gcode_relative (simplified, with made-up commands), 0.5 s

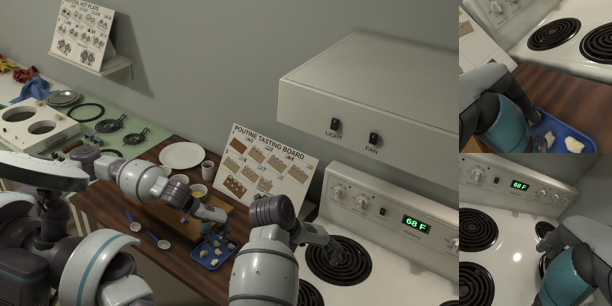R 341 -638 328, -1 0 -100, 63 -78 0, 119, tips 21 -14 152, 30 130 154, 6 130 155. L 522 -278 77, -6 -10 -99, -68 73 -3, 10, tips 21 -36 153, 23 -80 155, 9 -54 93. Camera -456 -780 1248, 74 34 -58, 41 -91 -1

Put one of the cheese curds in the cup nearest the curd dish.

T2 G91 G1 X0.7 Y0.7 Z-3.4 A1.0 B0.1 C-38.5 S10.6
